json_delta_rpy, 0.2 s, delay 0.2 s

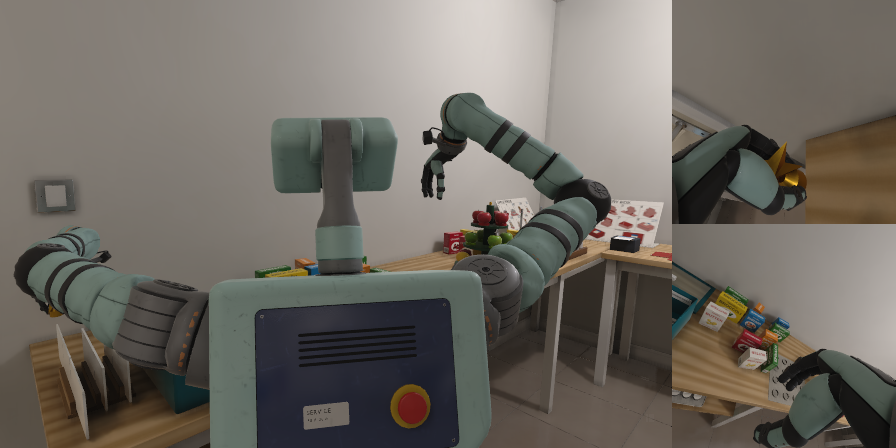R 454 -298 413, 0 0 -100, 100 0 0, 51, tips 12 7 104, 18 71 105, 4 71 105. L 639 613 118, 0 0 -100, -41 -91 0, 20, tips 13 -21 104, 18 -53 106, 3 -55 105. Base. Camera -427 106 479, 97 -19 -15, -19 -98 1

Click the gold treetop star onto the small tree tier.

{"left": {"position": {"x": -0.5, "y": -10.5, "z": 23.3}, "grip": 0.06, "thumb": {"thumb_x": 0.0, "thumb_y": -2.9, "thumb_z": -1.0}, "index": {"index_x": -0.9, "index_y": 1.0, "index_z": 0.0}}}
